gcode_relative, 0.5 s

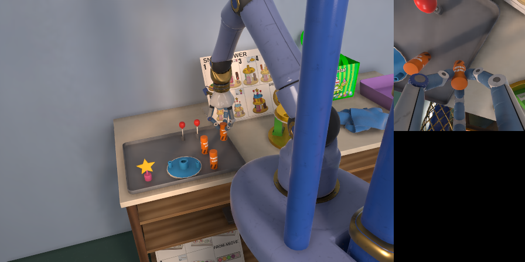R 518 -53 92, 0 0 -100, -34 -94 0, 22, tips 0 -18 146, 16 10 146, -17 10 146. Base. Camera -363 517 711, 76 -39 -52, -50 -86 -7

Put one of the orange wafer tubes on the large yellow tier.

G91 G1 X-67.4 Y-94.2 Z76.2 A0.0 B0.0 C0.0 S6.6
